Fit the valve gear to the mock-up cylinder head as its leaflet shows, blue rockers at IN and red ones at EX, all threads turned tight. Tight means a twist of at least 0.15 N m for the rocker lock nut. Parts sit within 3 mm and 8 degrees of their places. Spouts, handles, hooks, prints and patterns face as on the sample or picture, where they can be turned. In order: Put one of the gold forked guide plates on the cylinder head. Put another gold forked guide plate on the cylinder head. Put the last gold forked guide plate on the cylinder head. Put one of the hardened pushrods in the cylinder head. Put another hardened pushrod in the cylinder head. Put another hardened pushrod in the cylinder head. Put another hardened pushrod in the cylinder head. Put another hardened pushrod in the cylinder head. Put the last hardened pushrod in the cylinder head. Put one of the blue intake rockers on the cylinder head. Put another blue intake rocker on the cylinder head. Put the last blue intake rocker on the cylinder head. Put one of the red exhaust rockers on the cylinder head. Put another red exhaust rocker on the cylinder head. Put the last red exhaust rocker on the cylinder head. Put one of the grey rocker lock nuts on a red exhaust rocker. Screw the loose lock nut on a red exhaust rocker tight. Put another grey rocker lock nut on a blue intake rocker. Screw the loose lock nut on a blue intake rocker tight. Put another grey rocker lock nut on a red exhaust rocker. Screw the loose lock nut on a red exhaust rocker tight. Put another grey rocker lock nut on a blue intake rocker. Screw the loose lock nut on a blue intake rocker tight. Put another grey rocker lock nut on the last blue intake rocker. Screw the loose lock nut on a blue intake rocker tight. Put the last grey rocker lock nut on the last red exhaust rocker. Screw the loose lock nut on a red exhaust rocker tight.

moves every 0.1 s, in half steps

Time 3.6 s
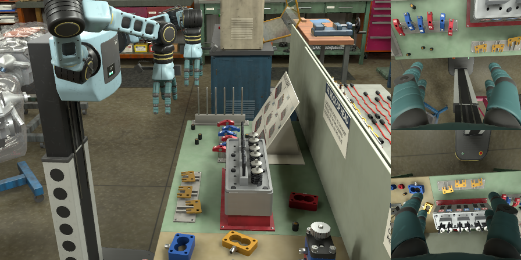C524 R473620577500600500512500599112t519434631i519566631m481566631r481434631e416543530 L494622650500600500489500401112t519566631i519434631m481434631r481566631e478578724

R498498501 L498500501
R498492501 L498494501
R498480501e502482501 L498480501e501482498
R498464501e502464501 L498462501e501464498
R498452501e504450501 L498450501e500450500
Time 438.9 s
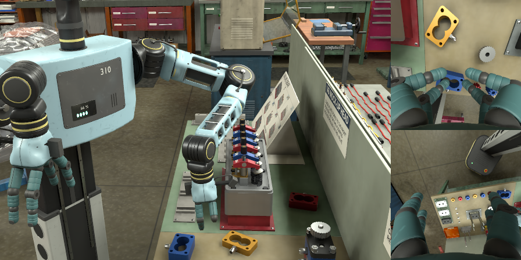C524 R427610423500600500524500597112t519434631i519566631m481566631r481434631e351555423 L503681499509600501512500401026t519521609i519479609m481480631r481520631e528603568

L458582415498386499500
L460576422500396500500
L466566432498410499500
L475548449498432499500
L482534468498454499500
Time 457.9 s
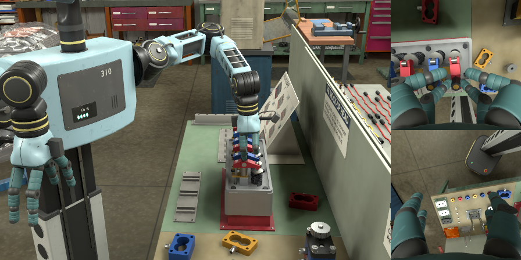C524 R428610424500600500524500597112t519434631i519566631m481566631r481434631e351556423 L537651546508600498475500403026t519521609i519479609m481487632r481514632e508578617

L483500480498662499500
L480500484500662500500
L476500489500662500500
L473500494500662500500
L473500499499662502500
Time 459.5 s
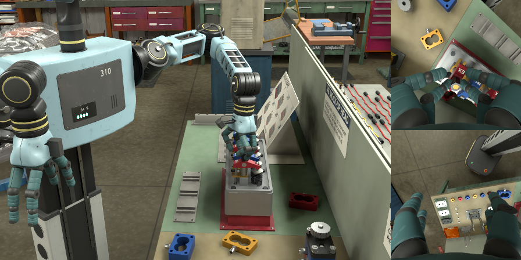C524 R427610424500600500524500597112t519434631i519566631m481566631r481434631e351556423 L529651544492600496450499586026t519521609i519479609m481486632r481514632e509579617

Lm500489500r500511500
hold
Lm500494500r500506500
L498498501m500501499r500499499
Lm500503499r500496499
Lm500503499
hold
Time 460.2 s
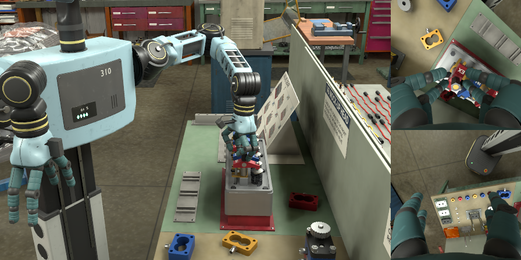C524 R427610424500600500524500597112t519434631i519566631m481566631r481434631e351556423 L529651544492600496449499586026t519521609i519479609m481479631r481520631e509579617

hold
L501498498500472500500m500501500
L504498495500440500500
L509498490500400500500
L513498489500372500500
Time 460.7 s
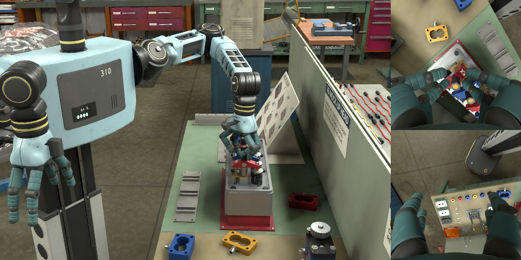C524 R427610424500600500524500597112t519434631i519566631m481566631r481434631e351556423 L530651543494600494423499564026t519521609i519479609m481480631r481520631e508579617

L517498490500354500500
L520498495501346498500
L521500500501344498500
L521500506501344498500
L520498510498344499500
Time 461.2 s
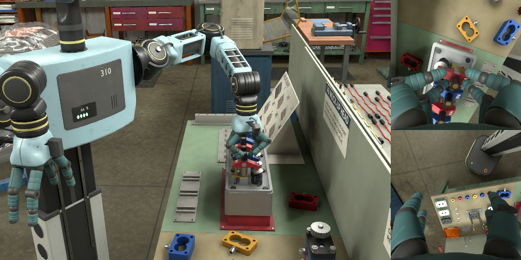C524 R427610424500600500524500597112t519434631i519566631m481566631r481434631e351556423 L534651543502600492406500466026t519521609i519479609m481480631r481520631e508578617

L517498513499342498500
L514498517501342498500
L510500522501342498500e501506502
L506500523500344500500e501510502
L502498523500344500500
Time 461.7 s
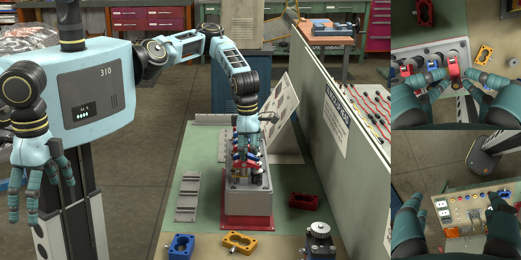C524 R427610424500600500524500597112t519434631i519566631m481566631r481434631e351556423 L537651546508600498486500401026t519521609i519479609m481480631r481520631e508578617

L495498524500344500500
L491498524501342498500
L486500521501342498500
L482500518502342501500
L479500515502344501500
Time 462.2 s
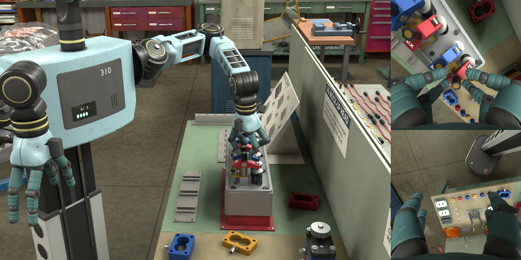C524 R427610424500600500524500597112t519434631i519566631m481566631r481434631e351555423 L535651550505600507580500441026t519521609i519479609m481480631r481520631e508579617

L478500510500344500500
L476498505500344500500
L475498499500342500500
L476498495500342500500
L478500491502346501500
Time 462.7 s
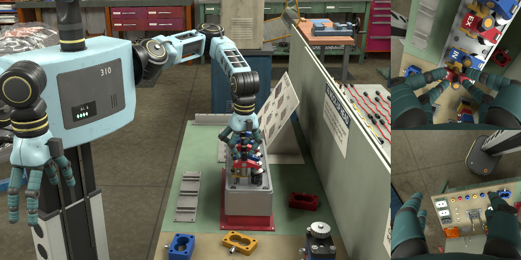C524 R427610424500600500524500597112t519434631i519566631m481566631r481434631e351555423 L531651551497600508590499543026t519521609i519479609m481480631r481520631e508579617

L480500490502362501500
L486500490499386502500
L492498491500424500500
L495498496
L496498499500484500500
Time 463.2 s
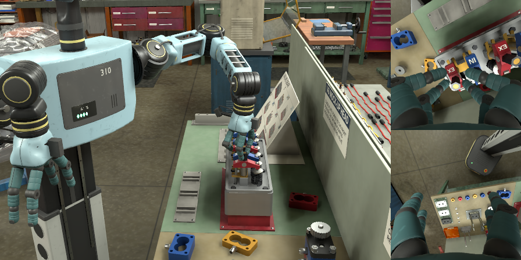C524 R427610424500600500524500597112t519434631i519566631m481566631r481434631e351555423 L529651549493600505548499588026t519521609i519479609m481480631r481520631e509579617

hold
hold
hold
Lm500509500r500491500
hold
hold
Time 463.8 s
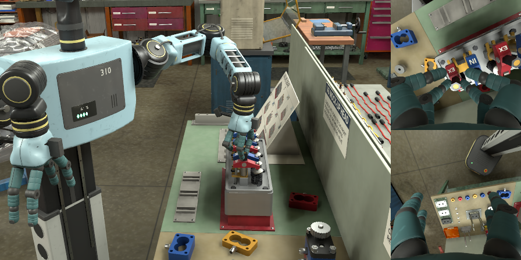C524 R427610424500600500524500597112t519434631i519566631m481566631r481434631e351555423 L529651549492600505547499588026t519521609i519479609m481485632r481515632e508579617

Lm500506499r500493499
Lm500509498r500490498
Lm500513496r500486496
Lm500516495r500485495
Lm500517493r500483493
Lm500518492r500482492
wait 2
L501500504500528500500
L504500509500560500500
L509502513500600500500
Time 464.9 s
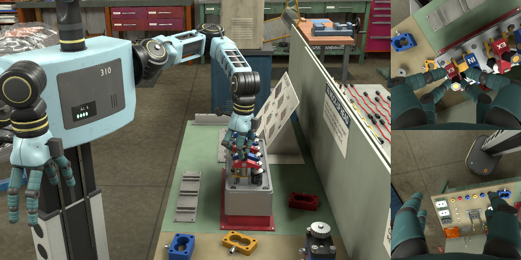C524 R427610424500600500524500597112t519434631i519566631m481566631r481434631e351555423 L529651549493600506557500582026t519521609i519479609m481486632r481514632e508579617

L513502514500628500500
L518502511500646500500
L521500508500654500500
L522500502500656500500
L521500498500658500500
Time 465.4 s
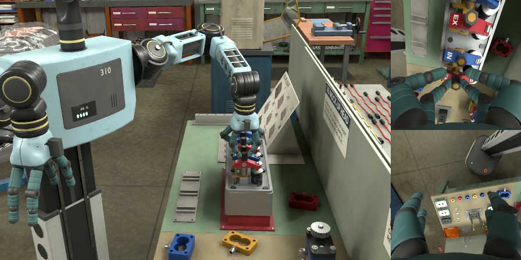C524 R427610424500600500524500597112t519434631i519566631m481566631r481434631e351555423 L533651552500600509600500501026t519521609i519479609m481486632r481514632e508579617

L521500493500658500500
L518500489500658500500
L515500484501658498500
L510500480499656498500
L506500479498656499500
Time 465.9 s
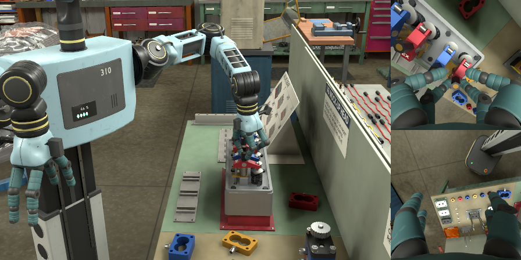C524 R428610424500600500524500597112t519434631i519566631m481566631r481434631e351555423 L537651549508600504548500412026t519521609i519479609m481486632r481514632e508578617

L500500477498656499500e499504502
L496500478500658500500e499506502
L492500479498658499500
L487500480498658499500
L482500482498656499500
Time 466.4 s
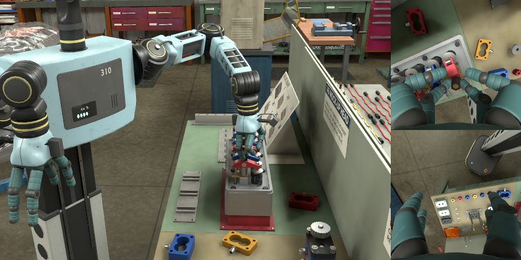C524 R428610424500600500524500597112t519434631i519566631m481566631r481434631e351555423 L537651544507600495445500416026t519521609i519479609m481486632r481514632e508579617

L479500488498656499500
L476500491498658499500
L474500497500658500500
L473500500500658500500
L476500505500656500500
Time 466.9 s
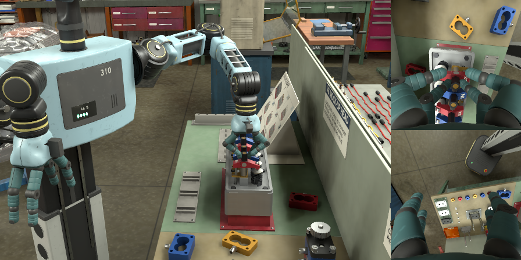C524 R427610423500600500524500597112t519434631i519566631m481566631r481434631e351555423 L532651542499600492400500509026t519521609i519479609m481486632r481514632e508578617

L476500510500654500500
L482500513499638502500
L486500513499616502500
L491500510499576502500
hold
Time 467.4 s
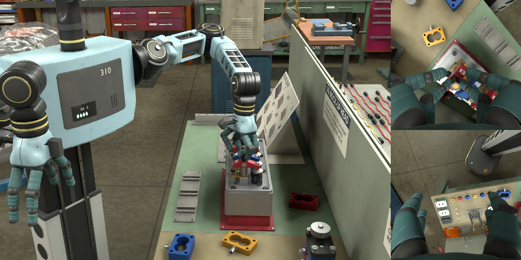C524 R427610424500600500524500597112t519434631i519566631m481566631r481434631e351555423 L529651544492600496444499583026t519521609i519479609m481486632r481514632e509579617

hold
hold
hold
hold
Lm500492500r500507500
Lm500489500r500511500
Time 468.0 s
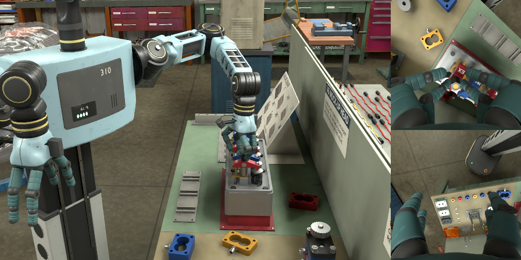C524 R427610424500600500524500597112t519434631i519566631m481566631r481434631e351555423 L529651544492600496449499586026t519521609i519479609m481484632r481516632e509579617

hold
Lm500494500r500506500
Lm500501499r500499499
Lm500504499r500497499
Lr500497499
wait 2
L501498496500464500500r500499500
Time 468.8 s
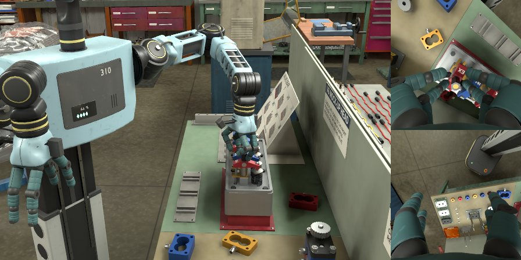C524 R427610424500600500524500597112t519434631i519566631m481566631r481434631e351555423 L529651544492600496449499586026t519521609i519479609m481480631r481521631e509579617

L506498493500426500500
L511498491501386498500
L517498490501360498500
L519498493501346498500
L520498495498340499500
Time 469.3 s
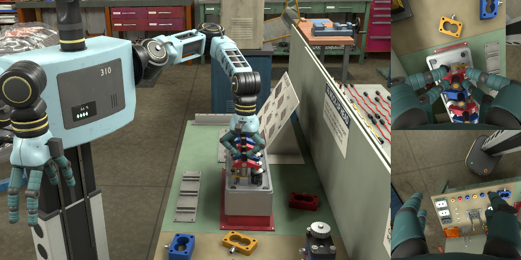C524 R427610424500600500524500597112t519434631i519566631m481566631r481434631e351555423 L532651542498600492402499521026t519521609i519479609m481480631r481520631e508578617

L520500502498340499500
L521500506498338499500
L519500512500338500500
L516498517500338500500e501508502
L513498520501338498500
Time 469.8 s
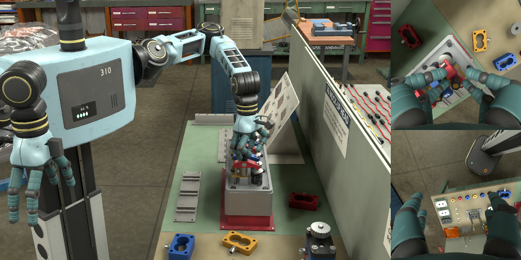C524 R427610424500600500524500597112t519434631i519566631m481566631r481434631e351555423 L536651544506600494438499422026t519521609i519479609m481480631r481520631e508578617

L508498523501338498500
L503500524501338498500
L497500524500338500500
L493500523500338500500
L488498521500338500500
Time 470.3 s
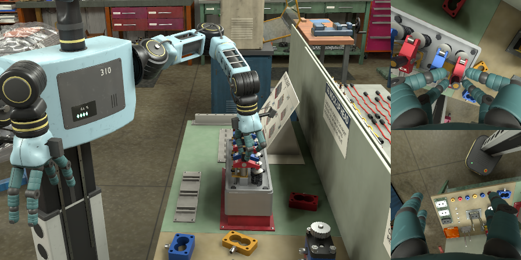C524 R427610424500600500524500597112t519434631i519566631m481566631r481434631e351555423 L537651549508600503542499409026t519521609i519479609m481480631r481520631e508578618

L484498520502338501500
L479498517502340501500
L478500512502350501500
L479500507500370500500
L485500502500410500500
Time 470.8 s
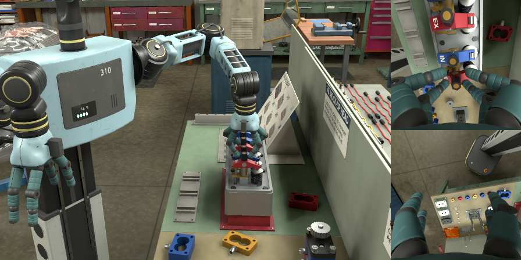C524 R427610424500600500524500597112t519434631i519566631m481566631r481434631e351555423 L533651551501600508599500488026t519521609i519479609m481480631r481520631e508579617

L491498502500450500500
hold
hold
hold
hold
Lm500509500r500491500
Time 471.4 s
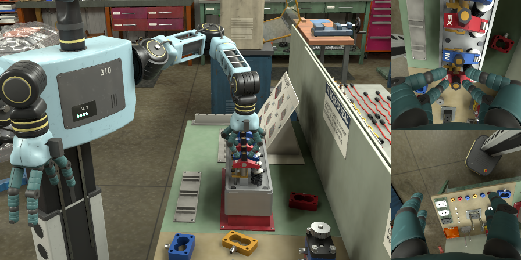C524 R427610424500600500524500597112t519434631i519566631m481566631r481434631e351555423 L533651551500600509600500503026t519521609i519479609m481480631r481520631e508579617

hold
hold
Lm500506499r500493499
Lm500509498r500490498
Lm500512496r500486496
Lm500515495r500484495
Lm500517493r500482492
Lm500518492
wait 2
L502500501500530500500
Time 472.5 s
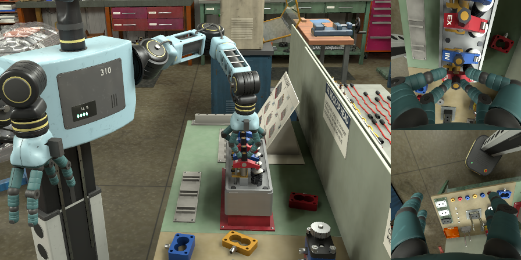C524 R427610424500600500524500597112t519434631i519566631m481566631r481434631e351555423 L533651551500600509600500503026t519521609i519479609m481486632r481514632e508579617

L508500500500562500500
L513500498500602500500
L516500494500630500500
L517500490501646498500
L515500485501654498500
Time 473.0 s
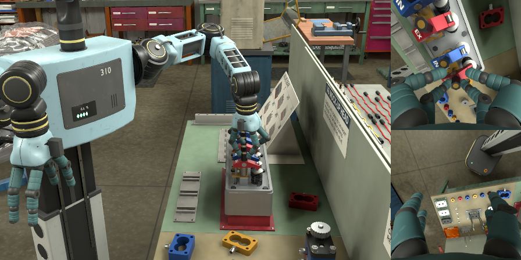C524 R427610424500600500524500597112t519434631i519566631m481566631r481434631e351555423 L536651551505600507581500442026t519521609i519479609m481486632r481514632e508578617

L512500481501658498500
L508500479500660500500
L502500478500660500500
L498500477498660499500
L492500477498660499500
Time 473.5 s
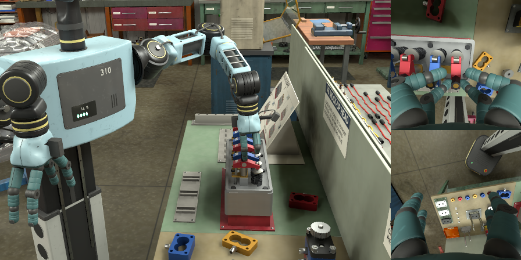C524 R427610424500600500524500597112t519434631i519566631m481566631r481434631e351555423 L537651546508600499486500401026t519521609i519479609m481486632r481514632e508578617

L487500480498660499500
L484500483498658499500
L479500486500658500500
L478500491500658500500
L474500495500660500500e502506501
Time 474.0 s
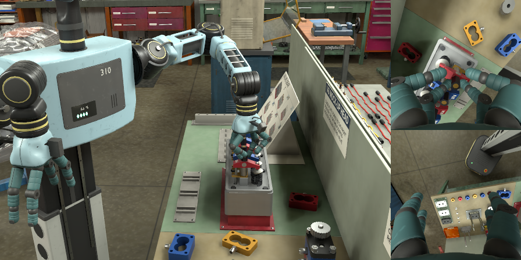C524 R427610424500600500524500597112t519434631i519566631m481566631r481434631e351555423 L534651542503600492406500466026t519521609i519479609m481486632r481514632e508578617

L475500501500660500500e502508501
L476500505498656501500e500508500
L479500508499640502500
L483500510499616502500
L490500507500578500500
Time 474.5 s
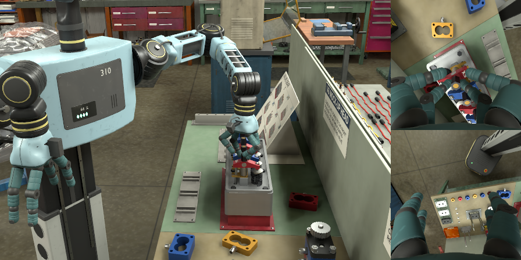C524 R427610424500600500524500597112t519434631i519566631m481566631r481434631e351556423 L530651543494600494421500562026t519521609i519479609m481486632r481514632e508579617

Lm500504498r500496498
Lm500506497r500493497
Lm500509496r500490496
Lm500513495r500486494
Lm500516494r500483493
Lm500503497r500494496
Lm500499497r500497497
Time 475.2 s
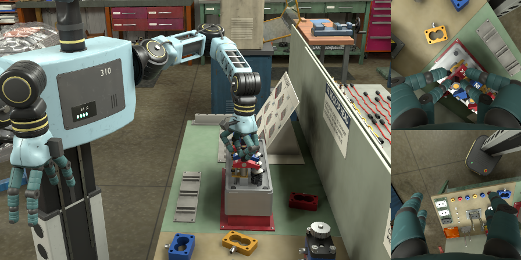C524 R427610424500600500524500597112t519434631i519566631m481566631r481434631e351556423 L529651544493600495433500575026t519521609i519479609m481485631r481515631e508579617

Lm500494498r500499498
Lm500492499r500501499
Lm500492501r500503500
Lm500498502r500504502
L498500501m500502502r500504503
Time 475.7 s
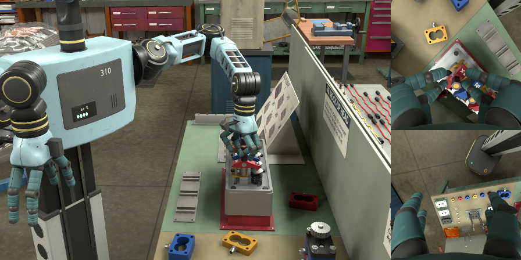C524 R427610424500600500524500597112t519434631i519566631m481566631r481434631e351556423 L530651544493600495434500575026t519521609i519479609m481477631r481519632e508579617

Lr500501501
hold
Lm500501499
Lr500500499
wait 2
L498488501
L498474501
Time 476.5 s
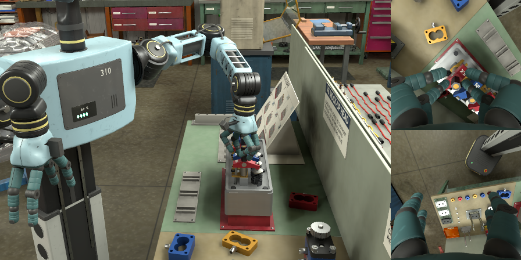C524 R427610424500600500524500597112t519434631i519566631m481566631r481434631e351556423 L529651544493600495434500575026t519521609i519479609m481480631r481520632e508579617

L498450501
L499436502
L499436502
L498448501
L498466499
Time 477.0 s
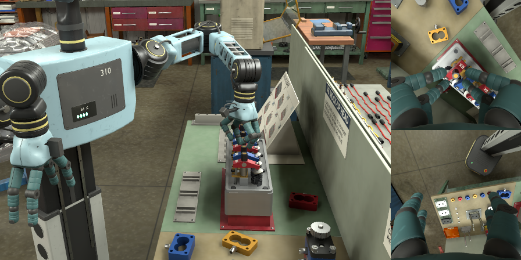C524 R427610424500600500524500597112t519434631i519566631m481566631r481434631e351556423 L529640544494600494434500575026t519521609i519479609m481480631r481520632e507577618

hold
hold
L498498501
hold
hold
L491498487t500517512i500481514m500481493r500519492
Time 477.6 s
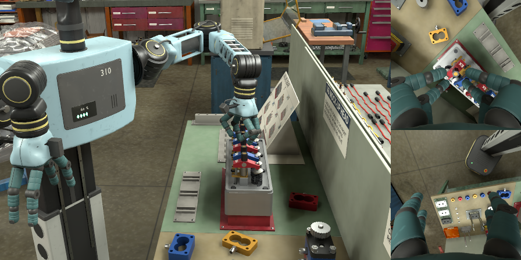C524 R427610424500600500524500597112t519434631i519566631m481566631r481434631e351556423 L529638544493600494434500575027t519522610i519479610m481480631r481520631e507577618

L484494468t500521520i500478520m500477499r500523498
L467488434503500497500r500520499
L453484405t500508508
L440480376504498495500e586588390
L433478364504498493500m500498500e586592354
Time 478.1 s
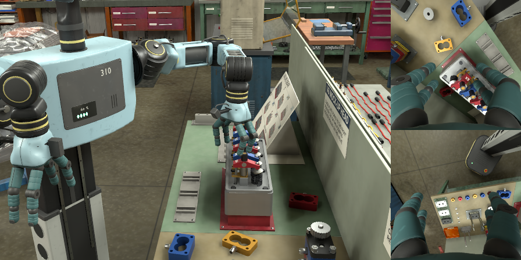C524 R428610424500600500524500597112t519434631i519566631m481566631r481434631e351555423 L522636528495600496433499574069t519543629i519457629m481458630r481542629e516587608

L430476359504498493500e578578333
L431476365504498493500e560556328
L438480382504498495500e545516346
L449482404504498495500e532486376
L463488435e520478418
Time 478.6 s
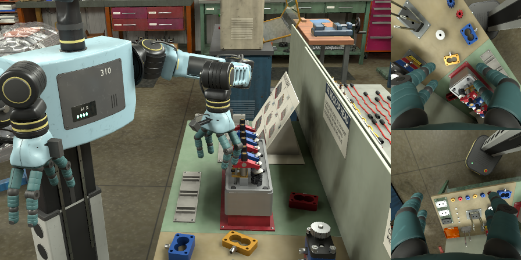C524 R427610423500600500524500597112t519434631i519566631m481566631r481434631e351555423 L510632503499600500432499573070t519543629i519457629m481457630r481543629e529596577

L476492460e511478449
L489496482
hold
hold
hold
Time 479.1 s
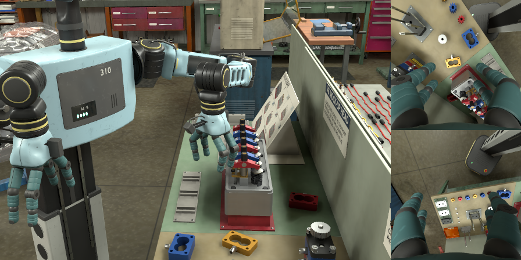C524 R427610423500600500524500597112t519434631i519566631m481566631r481434631e351555423 L508631500500600500432500573070t519543629i519457629m481457630r481543629e530594571

hold
hold
hold
hold
hold
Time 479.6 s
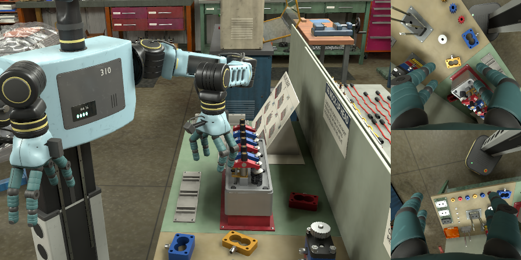C524 R427610423500600500524500597112t519434631i519566631m481566631r481434631e351555423 L508631500500600500432500573070t519543629i519457629m481457630r481543629e530594571

hold
hold
hold
hold
hold
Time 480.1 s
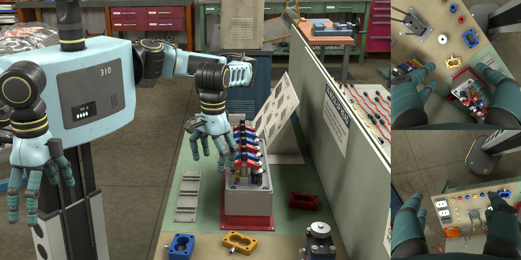C524 R427610423500600500524500597112t519434631i519566631m481566631r481434631e351555423 L508631500500600500432500573070t519543629i519457629m481457630r481543629e530594571

done
